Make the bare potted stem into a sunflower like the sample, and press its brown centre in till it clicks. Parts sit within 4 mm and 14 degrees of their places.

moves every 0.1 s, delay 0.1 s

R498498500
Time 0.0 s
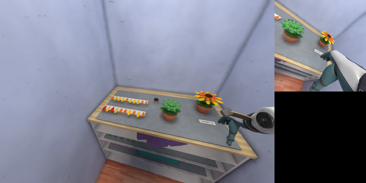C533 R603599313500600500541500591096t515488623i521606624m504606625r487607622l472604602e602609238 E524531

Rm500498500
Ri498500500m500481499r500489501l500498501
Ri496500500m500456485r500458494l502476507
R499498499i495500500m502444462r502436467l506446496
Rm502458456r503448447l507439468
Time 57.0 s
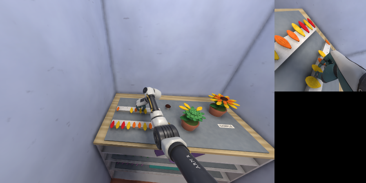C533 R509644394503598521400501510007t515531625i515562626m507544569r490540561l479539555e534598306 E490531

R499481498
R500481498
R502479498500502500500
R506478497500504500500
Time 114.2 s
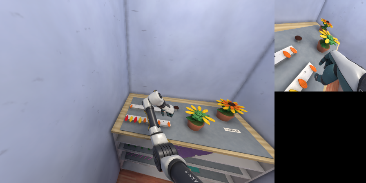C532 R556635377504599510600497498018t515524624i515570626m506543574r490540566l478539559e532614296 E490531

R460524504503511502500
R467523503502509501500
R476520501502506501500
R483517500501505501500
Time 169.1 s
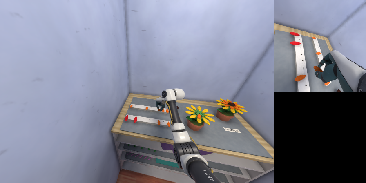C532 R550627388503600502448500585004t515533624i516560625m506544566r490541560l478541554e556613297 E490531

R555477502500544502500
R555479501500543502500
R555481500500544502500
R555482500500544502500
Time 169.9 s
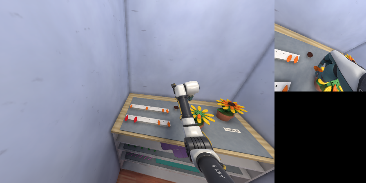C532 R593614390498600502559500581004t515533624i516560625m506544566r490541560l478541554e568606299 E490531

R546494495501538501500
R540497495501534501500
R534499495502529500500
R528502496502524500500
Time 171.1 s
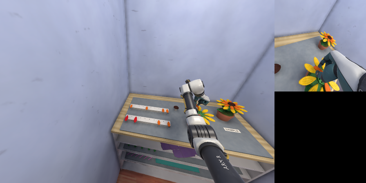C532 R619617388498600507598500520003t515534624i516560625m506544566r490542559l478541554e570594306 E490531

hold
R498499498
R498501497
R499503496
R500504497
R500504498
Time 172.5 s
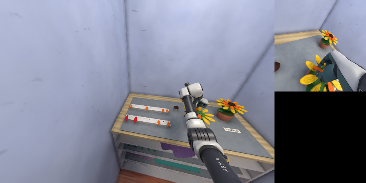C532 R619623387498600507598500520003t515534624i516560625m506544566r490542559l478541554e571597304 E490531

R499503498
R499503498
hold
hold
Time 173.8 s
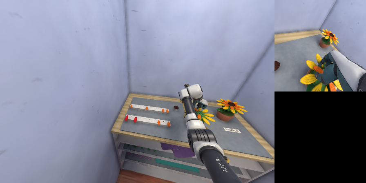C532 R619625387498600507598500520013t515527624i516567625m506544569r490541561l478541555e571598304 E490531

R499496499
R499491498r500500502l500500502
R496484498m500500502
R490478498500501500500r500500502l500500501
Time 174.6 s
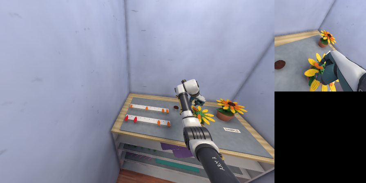C532 R612617387499600507599500516014t515526624i516567625m507544574r490540566l479539559e566597306 E490531

R431514489501511500500
R432525485501513500500
R439534483501513500500
R450540481500513500500
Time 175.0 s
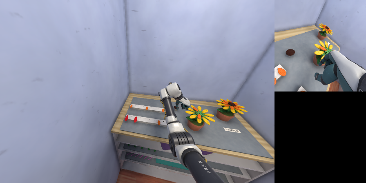C532 R583624382501600509600499500014t515526624i516567625m507544574r490541566l479539559e551605304 E490531

R463541482500511501500
R475540483500509501500
R484536485501507501500
R490531489501505500500
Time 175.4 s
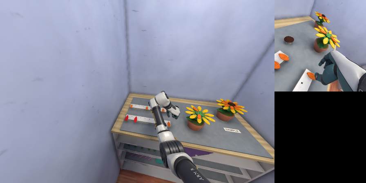C532 R571639377502600510599500487014t515526624i516567625m507544574r490541566l479539559e541613298 E490531

R495524493
R497516496500501500500
R499508498
hold
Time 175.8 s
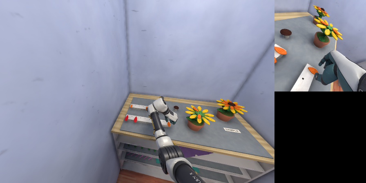C532 R568650374502599510598500482014t515526624i516567625m507544574r490541566l479539559e539617294 E490531

hold
hold
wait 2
R500502499
R500506499500501500500
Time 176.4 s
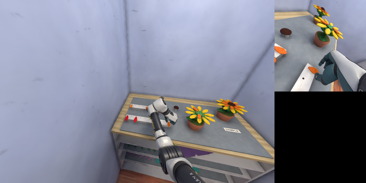C532 R568650374502599510598500482014t515526624i516567625m507544574r490541566l479539559e539617294 E490531

R500510498500502500500
R499511499
R499511499
R499509499
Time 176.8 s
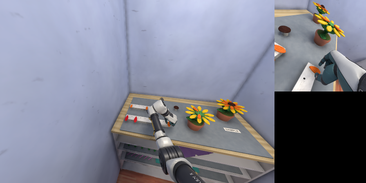C532 R568655374502599510598500480014t515526624i516567625m507544574r490541566l479539559e539617294 E490531

R499505498
R499502498
R499500499
hold
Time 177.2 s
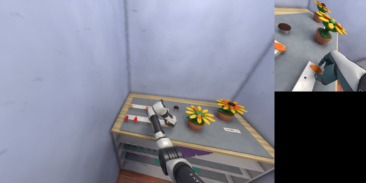C532 R568657374502599510598500480014t515526624i516567625m507544574r490541566l479539559e539618294 E490531

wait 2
Rt500504500i500495500
hold
Ri500495500
Rt499503500i500495500
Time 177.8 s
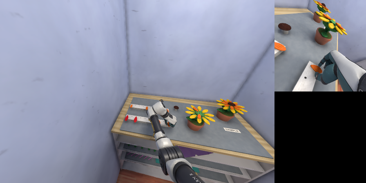C532 R568658374502599510598500480010t516529624i516564626m507544574r490541566l479539559e539617294 E490531

Rt499503500i500495500
Rt500499500i500499499
Rt501503499i501495498m500500499r500500499
Rt501505499i501494498m500500497r500500497l500500497
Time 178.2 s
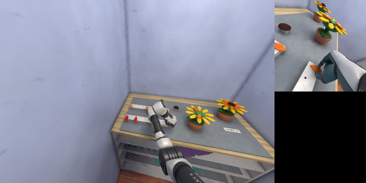C532 R568658374502599510598500480008t515530624i515561626m507544574r490541566l479539559e539617294 E490531

hold
Rm500500497r500500497
Rt500505499m500500497r500500497l500501498
R499495499t500506499m500500497r500500497l501501498
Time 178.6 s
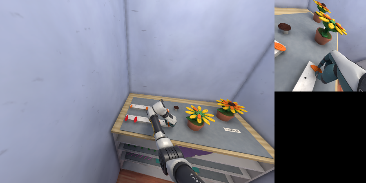C532 R568658374502599510598500480006t516530624i516560625m507544571r490540563l479539557e539617294 E490531

R499490499m500500497
R499485499i501495499m500500497r500501498l500501498
R499483499
R500482499
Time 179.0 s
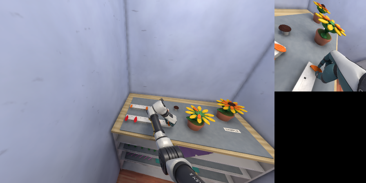C532 R568655374502599510598500480005t515531624i516560625m507544568r490541560l479540554e539617294 E490531

R500481499
R501478499500499500500
R502474501500497500500
R507467503501492499500
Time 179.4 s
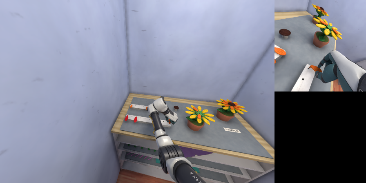C532 R568649374502599510598500480005t515532624i516559625m507544567r490541559l478541553e539616295 E490531

R514460504501486499500
R526453505501479499500
R538449505500472499500
R551450503499467499500
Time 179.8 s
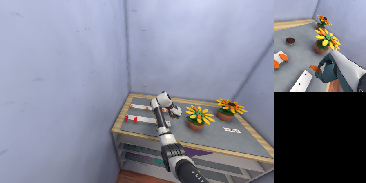C532 R574634376501599511600499497005t515532624i516559625m507544567r490541559l478541553e544615296 E490531

R560454500498464499500
R566462495497464498500t501506499i500494499
R568470492496465497500
R565481489495468497500
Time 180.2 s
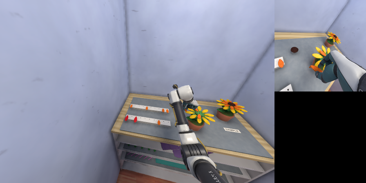C532 R596617377498600509590499543005t515532624i516559626m507544567r490541559l478541553e568612294 E490531

R560487488495472497500
R551495487496478497500
R543500488497482497500
R533506490497487498500
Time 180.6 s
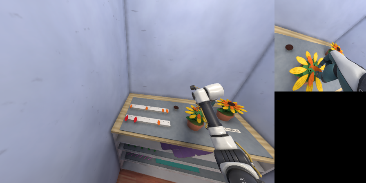C532 R618612373500600502570499572004t516532624i516559626m507544567r490541559l478541553e595603284 E490531

R525509492498491498500
R514510495499495499500
R505509497
R500505499
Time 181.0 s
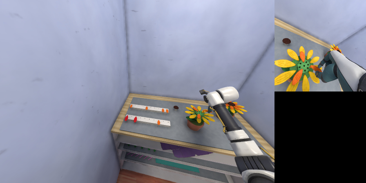C532 R631615369503600498557500582004t516532624i516559626m507544567r490541559l478541553e605598276 E490531

hold
hold
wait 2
R499499499
R500501500500499499500
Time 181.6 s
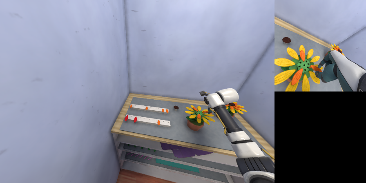C532 R632617369503600498556500583004t516532624i516559626m507544567r490541559l478541553e605599275 E490531

R501503500
R500504500500499500500
R499504499500499500500
R499504499
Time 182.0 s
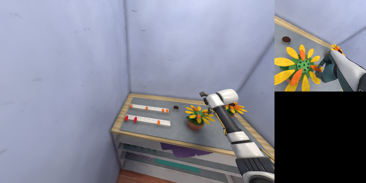C532 R632618370503600498555500583004t516532624i516559626m507544567r490541559l478541553e605599275 E490531

R499505499
R499505499
R499505499
R499504499
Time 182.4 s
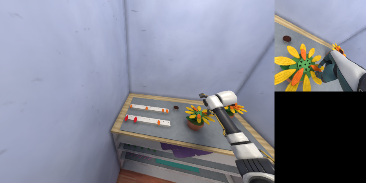C532 R632621370503600498555500584004t516532624i516559626m507544567r490541559l478541553e604600275 E490531

R499504499
R499504499
R499503499
R499502499
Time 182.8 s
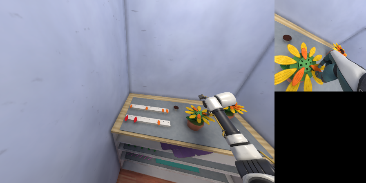C532 R632624370503600498555500584004t516532624i516558626m507544567r490541559l478541553e604601274 E490531

R498501499
hold
hold
hold
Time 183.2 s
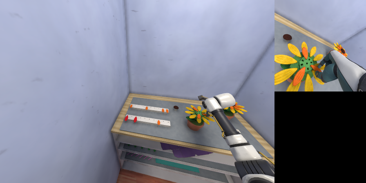C532 R632625370503600498555500584004t516532624i516558626m507544567r490541559l478541553e604601274 E490531

Rt500503499i500497499
Rt500499500i500499500
Rt500498500i500502500
Rt500496500i499504500
Rt500492500i499510499m500500502r500500502l500500501
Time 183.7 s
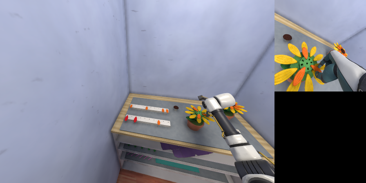C532 R632625370503600498555500584006t515530625i516560626m507544567r490541559l478541553e604602274 E490531

Rm500500505r500500503l500499504
Rt500498500i500505500m500500505r500500503
Ri500501500m499500505r499500503
R499496499m499500502l500500502
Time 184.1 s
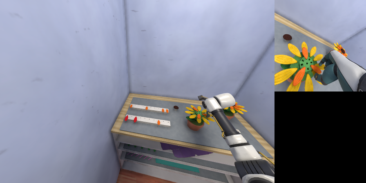C532 R632625370503600498555500584017t515524625i515568626m507544571r490541562l478540557e604602274 E490531

R499491499m500500502r500500502
R497484500500501500500r500500502
R491478501501503501500
R479477504501507501500r500499501l501499501
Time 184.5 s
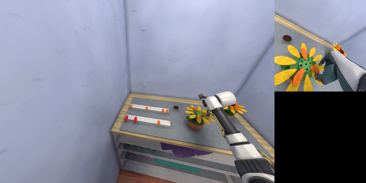C532 R631621370503600498555500583015t516526625i515568625m507544574r490541565l478540558e604601275 E490531

R464482507502513502500r500499501
R448490511502519502500
R437497513503524502500
R430504513503526502500
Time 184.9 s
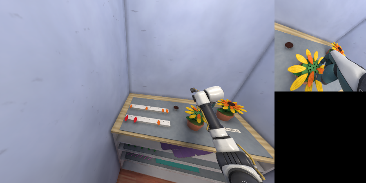C532 R616616373500600501570500571015t516526625i515568625m507544574r490540566l479539559e593605283 E490531

R427510510503528503500
R426517508504529502500
R429521506504529501500
R430526504504528501500
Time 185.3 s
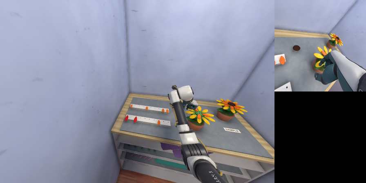C532 R593620377498600505590500544015t516526625i515568625m507544574r490540566l479539559e564613295 E490531

R433529502503527501500
R438532500503525501500
R444533498503523500500
R453531497503520500500
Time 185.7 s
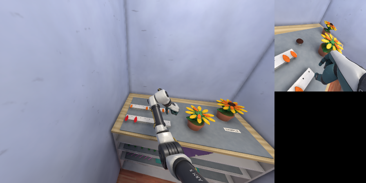C532 R564633379500599511600499505015t516526625i515568625m507544574r490540566l479539559e539614297 E490531

R462530496502516500500
R472526496502512501500
R480524496501509501500
R488518497501506500500
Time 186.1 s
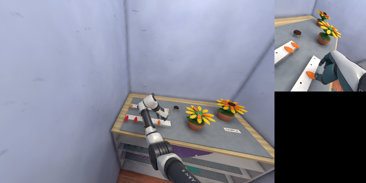C532 R551644378503599513599499486015t516526625i515568625m507544574r490540566l479539559e528612296 E490531

R494513498
R498507499
hold
hold
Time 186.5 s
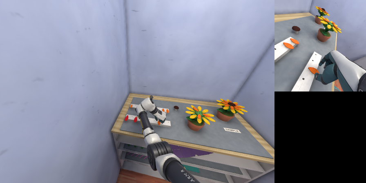C532 R548650378503599514598499481015t516526625i515568625m507544574r490540566l479539559e526612296 E490531

R499498499
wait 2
R499502499
R499506499
R499511499500501501500
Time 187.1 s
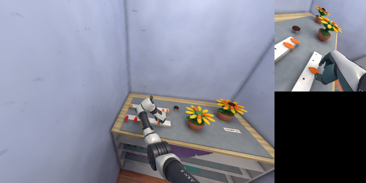C532 R548651378503599514598500481015t516526625i515568625m507544574r490540566l479539559e526612296 E490531

R500511499
R500510499
R499508499
R499506499
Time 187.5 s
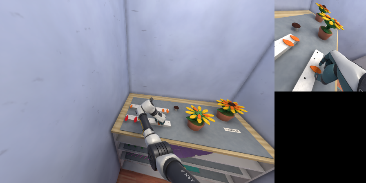C532 R548656378502599514598500480015t516526625i515568625m507544574r490540566l479539559e526612296 E490531

R499503499
hold
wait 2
Rt499506500i500495500
hold
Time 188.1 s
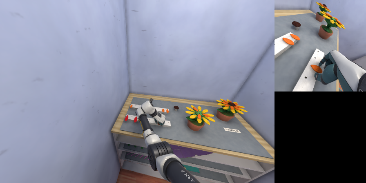C532 R548658378502599514598500480015t516526625i515568625m507544574r490540566l479539559e527612296 E490531

Ri500495500
Rt500505500i500495500
Rt500501500i500498500
Rt501505498i501495498m500500499r500500499l500500499
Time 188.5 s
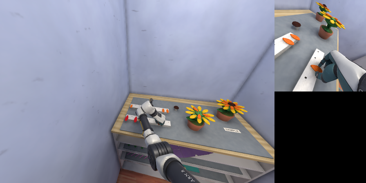C532 R548658378502599514598500480008t515531625i515564626m507544574r490540566l479539559e527612296 E490531

R499499499t501506498i501494498m500500497r500500497l500500497
Rt501508498i501493498
Rm500500497r500500497
Rm500500497r500500497l501501498
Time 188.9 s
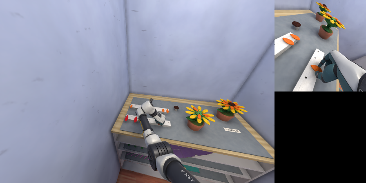C532 R548658378502599514598500480006t515532624i515562625m507544572r490540564l479539558e527612296 E490531

R499496499m500500497l501501498
R499492498m500500497r500501498l500501498
R499488499
R500485498
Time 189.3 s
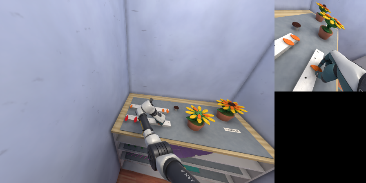C532 R548656378502599514598501480004t515533624i515561625m507544568r490541561l479540555e526612296 E490531

R500482499m500500499r500501498l500500499
R500481499
R501480499500499500500
R504479500500497500500
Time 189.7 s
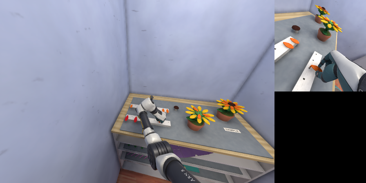C532 R548650378502599514598501480004t515533624i515561625m507544567r490542559l478540554e526612296 E490531

R512476502499494500500
R522472504499488501500
R534467507499481501500
R545464508499475502500
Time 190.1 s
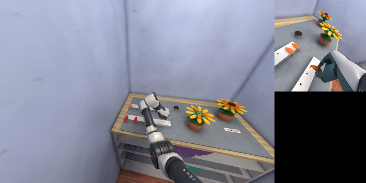C532 R553642379501599513599501488004t515534624i516561625m507544567r490542559l478540553e529612297 E490531

R555462509499469502500
R561462509498464501500
R565463507497460500500
R567465505497458499500
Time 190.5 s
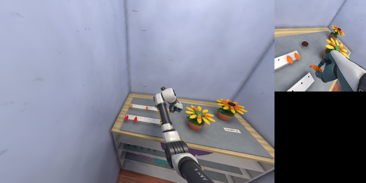C532 R576627383493599509594504534004t515534624i516561625m507544567r490542559l478540553e546613298 E490531

R567469503498457499500
R564473500498456498500
R562477497499456497500
R560481494500457497500
